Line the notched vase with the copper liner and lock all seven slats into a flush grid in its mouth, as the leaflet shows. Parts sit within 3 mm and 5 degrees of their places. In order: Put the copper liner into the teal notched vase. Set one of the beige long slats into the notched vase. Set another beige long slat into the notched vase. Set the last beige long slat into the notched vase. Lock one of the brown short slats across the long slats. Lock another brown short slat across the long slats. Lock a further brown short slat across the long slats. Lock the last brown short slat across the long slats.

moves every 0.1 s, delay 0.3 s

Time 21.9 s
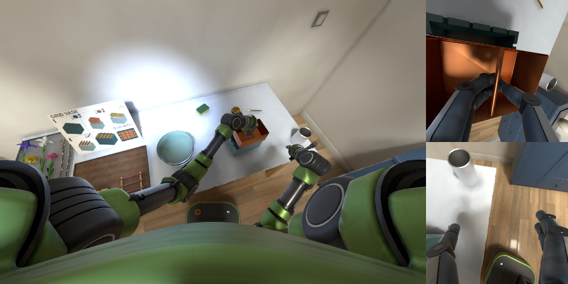C561 R612674322549585520550491414126t500425646i512574647m488574647e544654231 L557676364537591516583459537000t500503644i512498646m488498646e471646279

L497498499
hold
hold
hold
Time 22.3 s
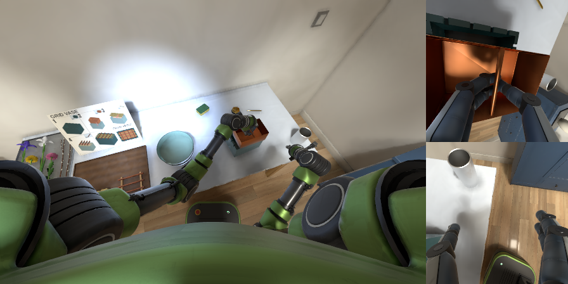C561 R612674322549585520550491414126t500425646i512574647m488574647e544654231 L556676364537591516583459537000t500503644i512498646m488498646e470646279

L499498502501499500500
L498499505501498500500
L498500511502496501500
L497502515502495501500
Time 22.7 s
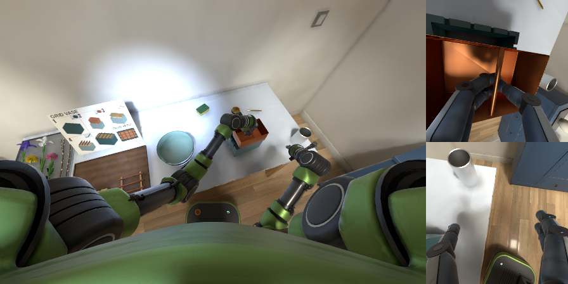C561 R612674322549585520550491414126t500425646i512574647m488574647e544654231 L556677364537591516583459537000t500503644i512498646m488498646e470646279

L497505514502495501500
L497508512502496501500
L496509506
L495508501
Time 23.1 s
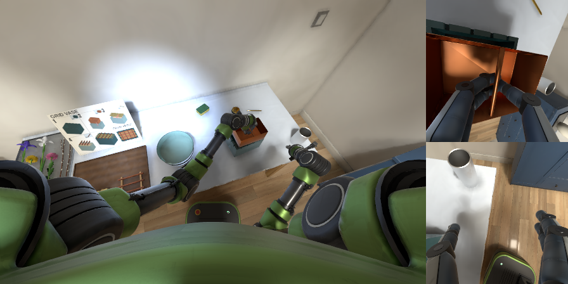C561 R612674322549585520550491414126t500425646i512574647m488574647e544654231 L556677367536591519582459540000t500503644i512498646m488498646e471646280

L493505497
L491503496
L492501496
L493502497
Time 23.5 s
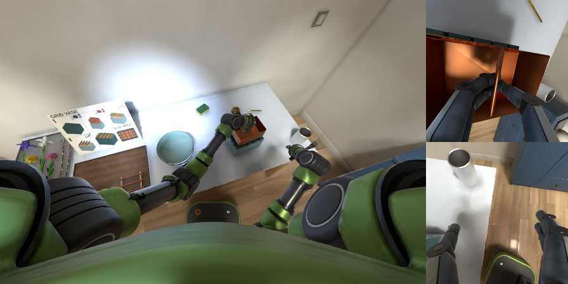C561 R612674322549585520550491414126t500425646i512574647m488574647e544654231 L555681370535591522581459542000t500503644i512498646m488498646e471645281

L497503498
L499505499
L501505499
L501503499
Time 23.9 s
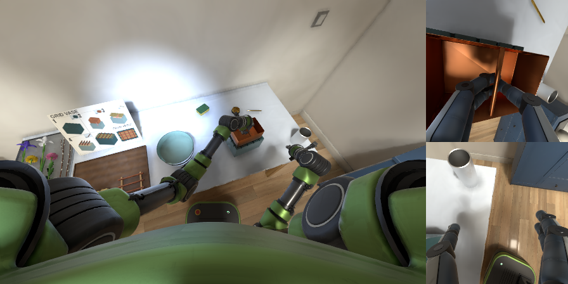C561 R612674322549585520550491414126t500425646i512574647m488574647e545654231 L553682370535591522581459542000t500503644i512498646m488498646e470646279

hold
hold
L499498499
hold
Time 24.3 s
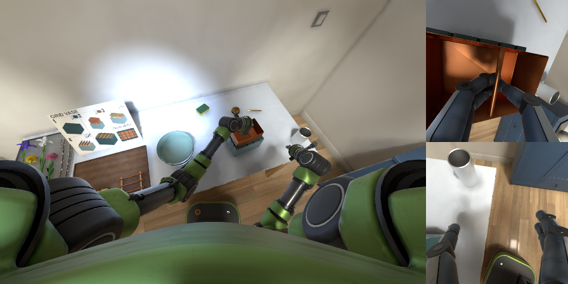C561 R612674322549585520550491414126t500425646i512574647m488574647e544654231 L553685370534591522581459542000t500503644i512498646m488498646e470647279

hold
L499501499
L499506499
L499515499
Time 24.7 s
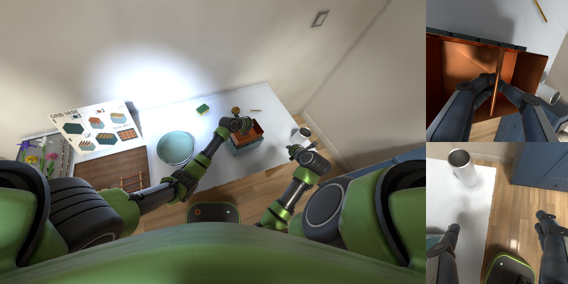C561 R612674322549585520550491414126t500425646i512574647m488574647e544654231 L553685370535591522581459542000t500503644i512498646m488498646e470646279

L500524499
L500532499
L500536499
L499536499
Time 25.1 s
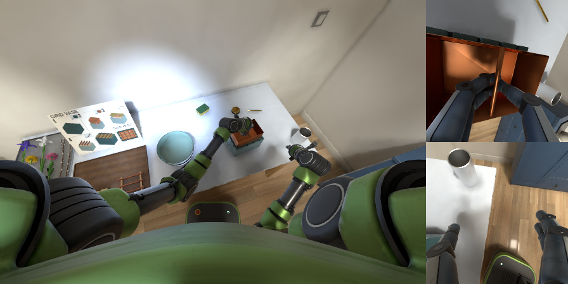C561 R612674322549585520550491414126t500425646i512574647m488574647e544654231 L553687370535591522581459542000t500503644i512498646m488498646e470646279

L499534499
L499527499
L499521499
L499513498
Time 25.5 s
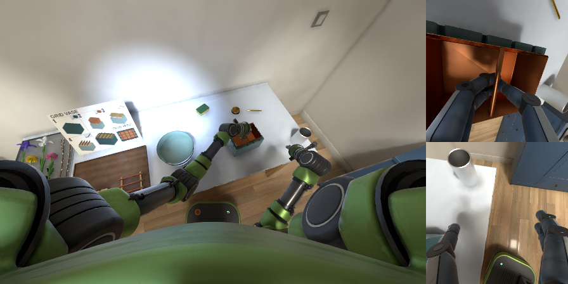C561 R612674322549585520550491414126t500425646i512574647m488574647e544654231 L554699370534591522581459542000t500503644i512498646m488498646e470646280

L499508499t500491495i500507496m500507496
Lt500498499i500502499m500501499
Lt500506501i500494501m500494501
Lt500514501i500486501m500486501
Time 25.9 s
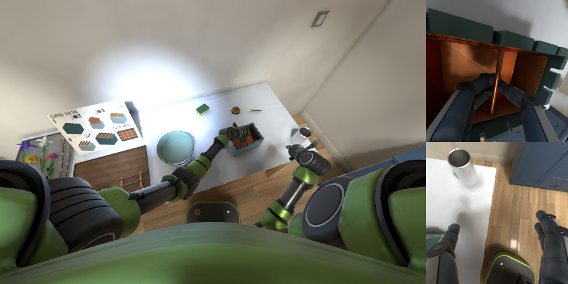C561 R612674322549585520550491414126t500425646i512574647m488574647e544654231 L554708370535591522581459542000t500503644i512498646m488498646e471645281

Lt500515501i500486501m500486501
L499500499
Li500495500m500495500
hold
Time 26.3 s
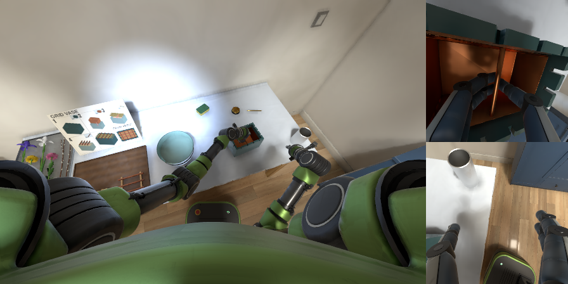C561 R613673323549585520550491414126t500425646i512574647m488574647e546653232 L554707371534591522581459542000t500509645i512492646m488492646e473644283

hold
hold
L497495498t500499500i500501500m500501500
L495490496t500496499i500503499m500503499
L492481494t500499500i500501500m500501500
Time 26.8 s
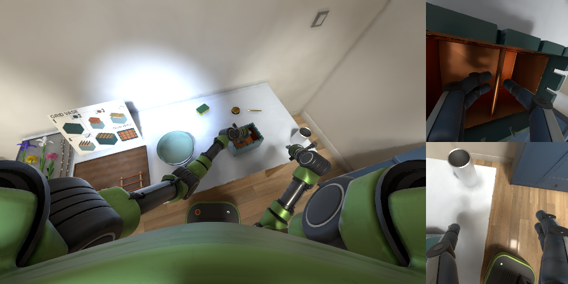C561 R613673323549585520550491414126t500425646i512574647m488574647e546653232 L554708371534591522581459542020t500519646i512482647m488482647e472644283

L489472492
L484464492500499500500
L478461491
L469464493501496501500
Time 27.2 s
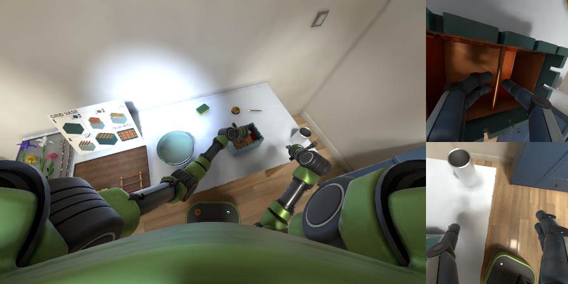C561 R612674322549585520550491414126t500425646i512574647m488574647e544654231 L552705369535591522581459542016t500517645i512484646m488484646e470646280

L459471495501494502500
L449481499500492504500
L441488502500490505500
L435494503500488505500
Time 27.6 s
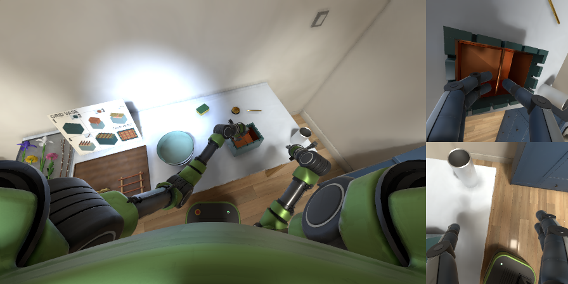C561 R613673323549585520550491414126t500425646i512574647m488574647e546653232 L545692368533591523580459544017t500518646i512483647m488483647e466648275

L432496502501488506500
L430497501500488506500
L429497500500488506500
L428497498500488506500
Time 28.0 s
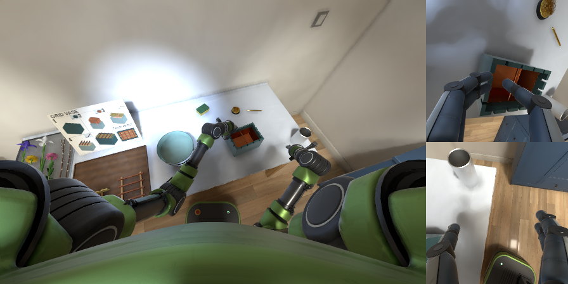C561 R613673323549585520550491414126t500425646i512574647m488574647e546653232 L526688368526593527576463553017t500518646i512483647m488483647e459652268

L428497496500488506500
L429494495500489506500
L430491494499489505500
L431489493499489505500
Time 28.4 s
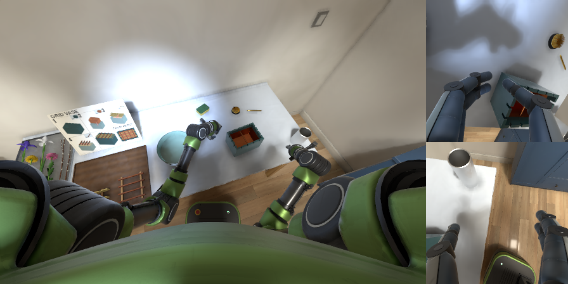C561 R613673323549585520550491414126t500425646i512574647m488574647e546653232 L502687368516594530571468563017t500518646i512483647m488483647e453654261

L431489492499489505500
L431492490499490505500
L431495488499490505500
L431497487499491505500
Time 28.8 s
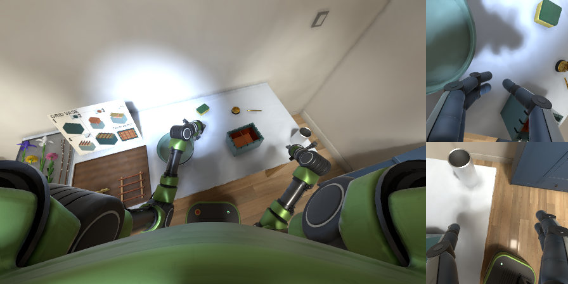C561 R613673323549585520550491414126t500425646i512574647m488574647e546653232 L478685366507595531564472572017t500518646i512483647m488483647e449655254

L431498486499491505500
L432499484499491505500
L432499482498490505500
L433500480498490505500
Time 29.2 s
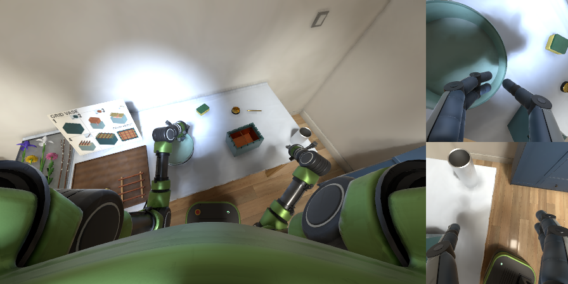C561 R613673323549585520550491414126t500425646i512574647m488574647e546653232 L455683362499595530557476579017t500518646i512483647m488483647e447655249

L433500479498491505500
L434500478498491505500
L434500476498491505500
L434500474498491504500
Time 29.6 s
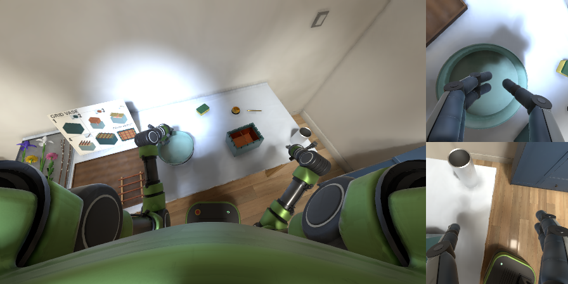C561 R613673323549585520550491414126t500425646i512574647m488574647e546653232 L432683357491596528549480585017t500518646i512483647m488483647e448655245

L435501473498491504500
L436501471498491504500
L437501470498491505500
L438501468497491505500
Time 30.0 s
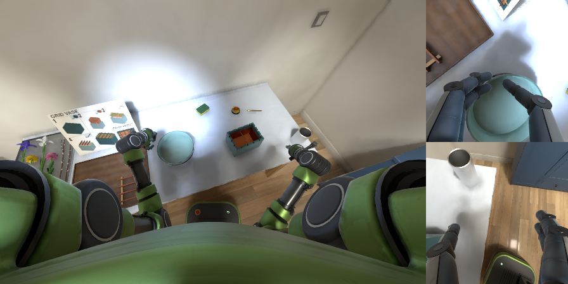C561 R613673323549585520550491414126t500425646i512574647m488574647e546653232 L410683348484596525541484590017t500518646i512483647m488483647e448655244

L438502467497490504500
L439502466497490504500
L439501465497490504500
L440501463497490504500
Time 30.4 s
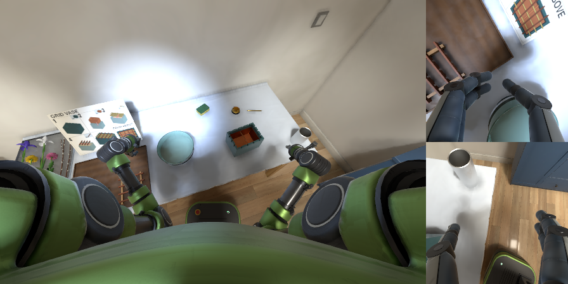C561 R613673323549585520550491414126t500425646i512574647m488574647e546653233 L388684338478595520532487594017t500518646i512483647m488483647e448655246

L441501461497490504500
L442501460497490504500
L443501459496490504500
L443501458496490504500
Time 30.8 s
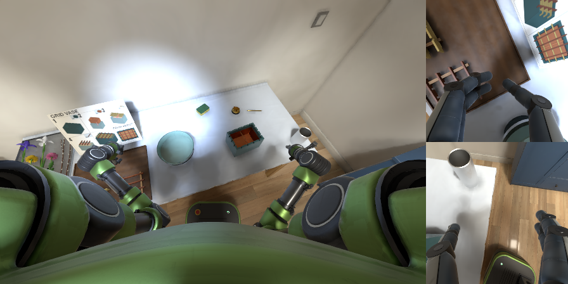C561 R613673323549585520550491414126t500425646i512574647m488574647e546653233 L368684326472595514521491597017t500518646i512483647m488483647e445655248

L443501456496489504500
L444501456496489504500
L446501455496489504500
L448501454496489504500
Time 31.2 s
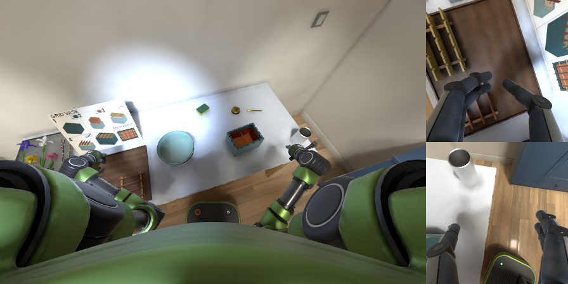C561 R613673323549585520550491414126t500425646i512574647m488574647e547653233 L348685312467594507510496599017t500518646i512483647m488483647e439655251

L449500454495488504500
L450500453495488504500
L451501453495488504500
L456501455495489503500
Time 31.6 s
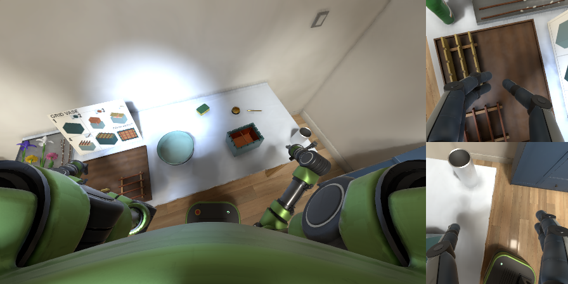C561 R613673323549585520550491414126t500425646i512574647m488574647e547653233 L330686297463593499497500600017t500518646i512483647m488483647e432654252

L462501460496490503500
L472500470497492502500
L482500480498495502500
L490499489
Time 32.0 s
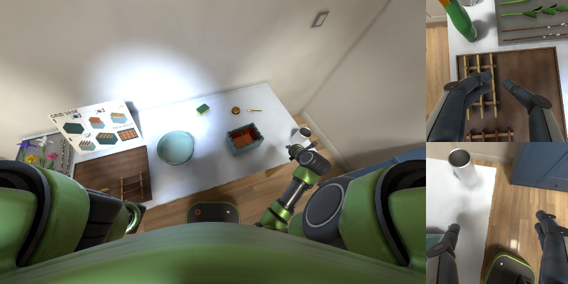C561 R613673323549585520550491414126t500425646i512574647m488574647e547653233 L314686282461591489484505599017t500518646i512483647m488483647e423652252

hold
hold
hold
hold
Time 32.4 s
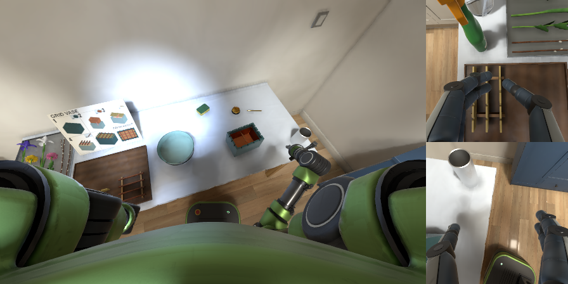C561 R614673324549585520550491414126t500425646i512574647m488574647e547653233 L308687275460590484478507597017t500518646i512483647m488483647e418650252

hold
L502500500
L503500500
hold
L502499499
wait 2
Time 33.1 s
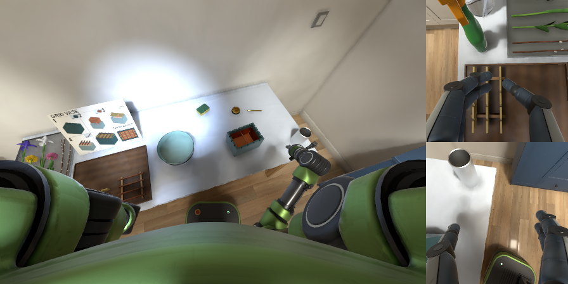C561 R614673323549585520550491414126t500425646i512574647m488574647e547653233 L308687275460590484478507597017t500518646i512483647m488483647e418650252

B500496502
B501485508
B503469517
B505457524
L507494500 B506452526
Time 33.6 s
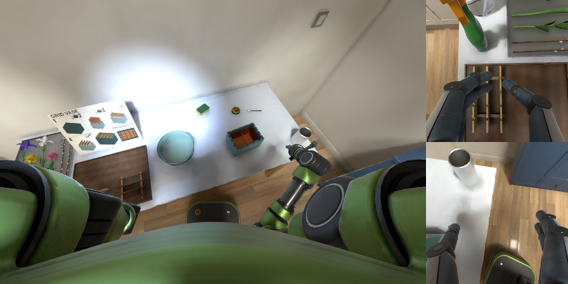C561 R614672324549585520551491414126t500425646i512574647m488574647e547653233 L308687275460590484478507597017t500518646i512483647m488483647e418650252

B505457523
B503469517
B501486508
hold
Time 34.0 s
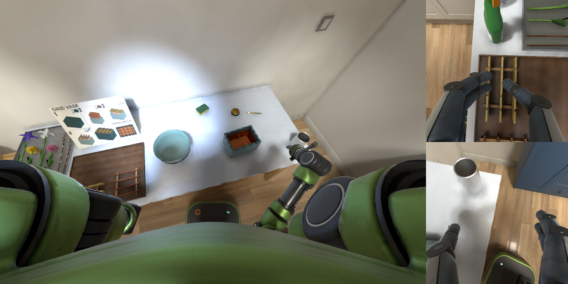C561 R619671323549585520550491414126t500425646i512574647m488574647e551652233 L313685276460590484478507597017t500518646i512483647m488483647e423649253

hold
hold
hold
hold
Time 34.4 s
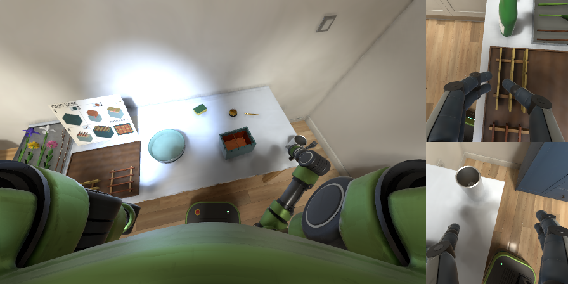C561 R609671322549585519550491414126t500425646i512574647m488574647e541651231 L304684276459590485479507598017t500518646i512483647m488483647e412648252

hold
hold
hold
hold
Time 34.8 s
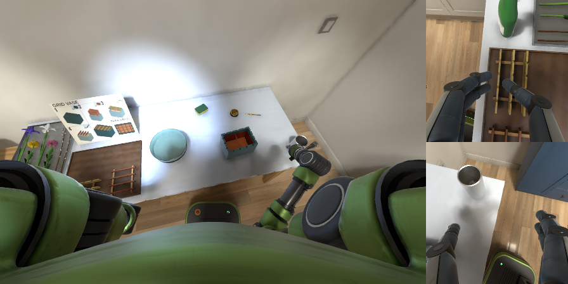C562 R607676322549585519550491414126t500425646i512574647m488574647e540656231 L301690275460590484479507597017t500518646i512483647m488483647e411653251

hold
hold
hold
L501503499
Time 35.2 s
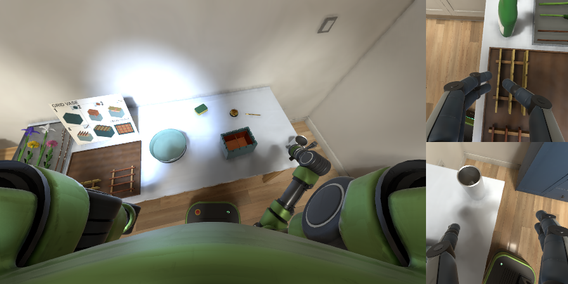C562 R606676322549585519550491414126t500425646i512574647m488574647e539656231 L300690275460590484479507597017t500518646i512483647m488483647e410653251

L501508499
L500517499
L500525500
L501534500
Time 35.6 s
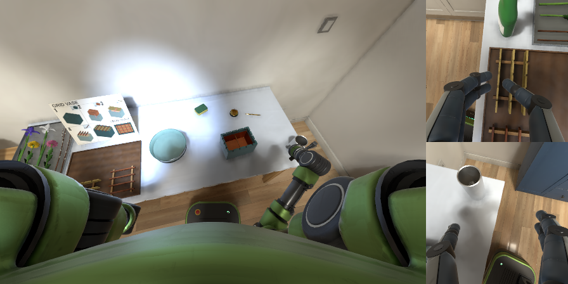C562 R606676322549585519550491414126t500425646i512574647m488574647e539656231 L300690275460590484479507597017t500518646i512483647m488483647e410653251

L501540500
L501540500500499500500
L500536499
L500527499
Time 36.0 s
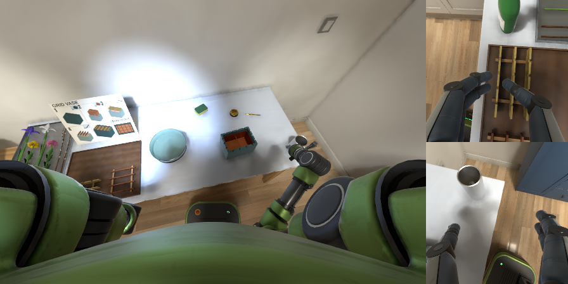C562 R606676322549585519550491414126t500425646i512574647m488574647e539656231 L300698275460590484479507597017t500518646i512483647m488483647e411653251

L501518499
L501509499
hold
hold
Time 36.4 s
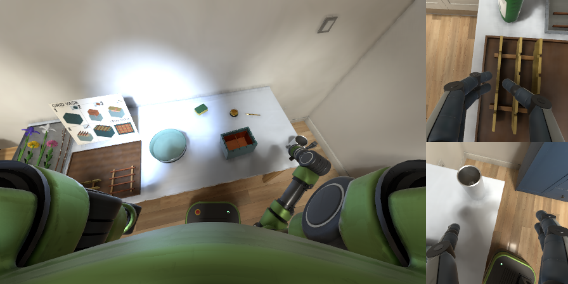C562 R606676322549585519550491414126t500425646i512574647m488574647e539656231 L300710275460590484478508597017t500518646i512483647m488483647e411653251

hold
L500504499
L500509499499501500500
L499515499
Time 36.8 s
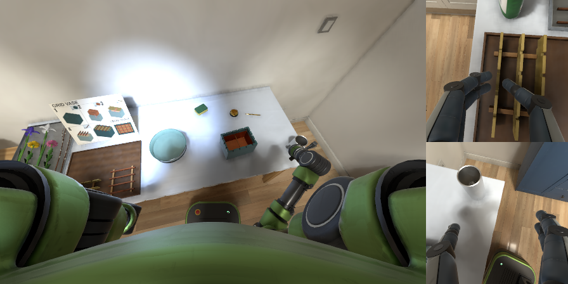C562 R606676322549585519550491414126t500425646i512574647m488574647e539656231 L300713275460590484478508597017t500518646i512483647m488483647e411653251

L499518499t500499500i500501500
L499517499t500496499i500503499m500503499
L500512499t500499500i500501500m500501500
hold
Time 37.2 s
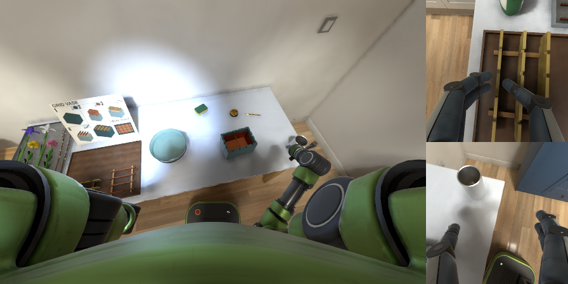C562 R606676322549585519550491414126t500425646i512574647m488574647e539656231 L300716275460590483479509597017t500518646i512483647m488483647e410653251

L501502500
hold
Lt500496500i500504500m500504500
Lt500495500i500505500m500505500
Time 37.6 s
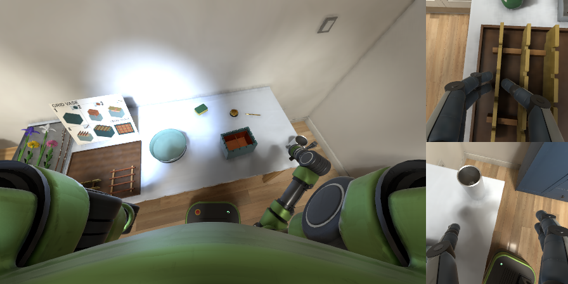C562 R606676322549585519550491414126t500425646i512574647m488574647e539656231 L300721275460590483479509597015t500516645i512484647m488484646e409653251

Lt500495500i500505500m500505500
Lt500495500i500505500m500505500
Lt500495500i500505500m500505500
Lt500499500i500501500m500505500
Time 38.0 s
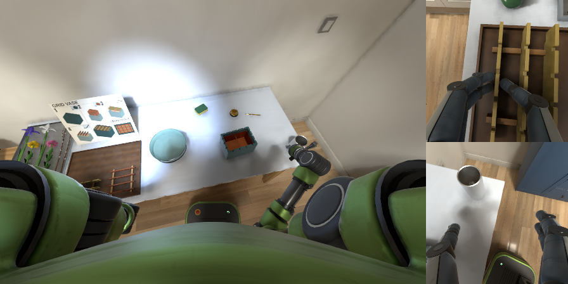C562 R606676322549585519550491414126t500425646i512574647m488574647e539656231 L300721275460590483479509597008t500513645i512488647m488488647e409653251

Lt500497499i500503499m500502499
Lt500492496i500507497m500505497
Lt500487494i500510496m500508496
Lt500486493i500511495m500509495
Lt500487494m500509496
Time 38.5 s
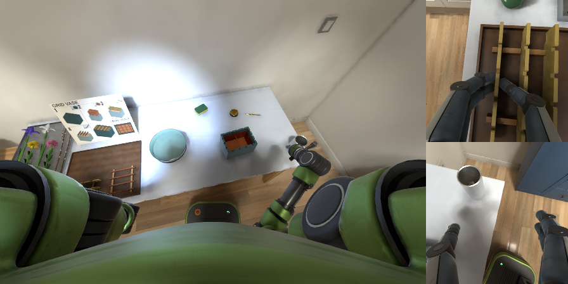C562 R606676322549585519550491414126t500425646i512574647m488574647e539656231 L300721275460590483479509597003t500511646i512490647m488491647e409653251

hold
hold
L501494499
L501489499
L501480499
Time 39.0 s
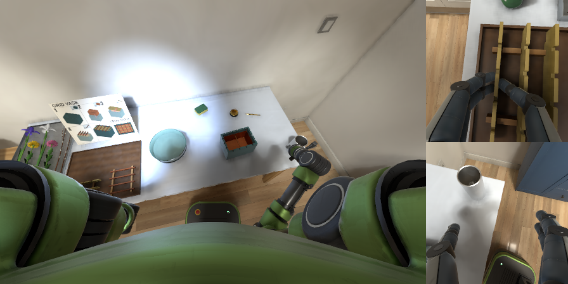C562 R606676322549585519550491414126t500425646i512574647m488574647e539656231 L300721275460590483479509597001t500509645i512491647m488492646e409653251

L501471499
L500460499
L501453499
L501449499
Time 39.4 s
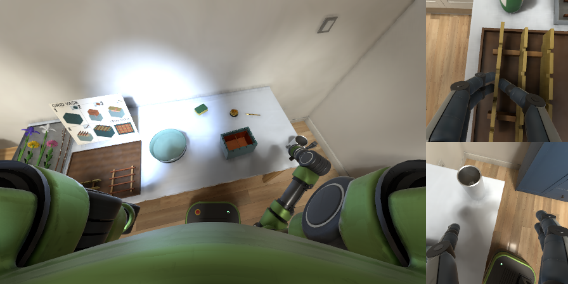C562 R606676322549585519550491414126t500425646i512574647m488574647e539656231 L300717275460590483479509597001t500509645i512491647m488491646e410653251

L501448499
L500447499
L500446499
L501446499
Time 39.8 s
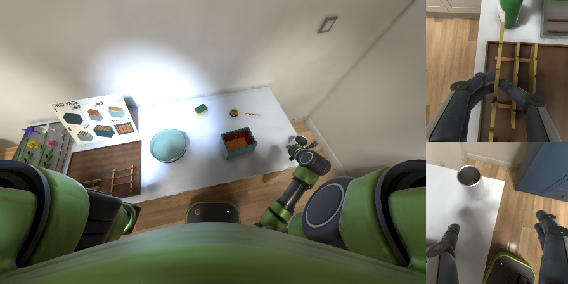C562 R606676322549585519550491414126t500425646i512574647m488574647e539656231 L300702275460590483479508597001t500509645i512491647m488491646e411653251

L501446500
L501446500
L501448500
L505452504500502500500
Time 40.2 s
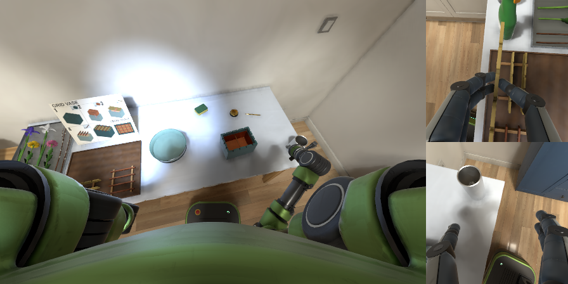C562 R606676322549585519550491414126t500425646i512574647m488574647e539656231 L300684275460590483479508597001t500509645i512491647m488491646e409653251

L511459509500505500500
L522470518500510500500
L531481527500514500500
L541493536500519499500
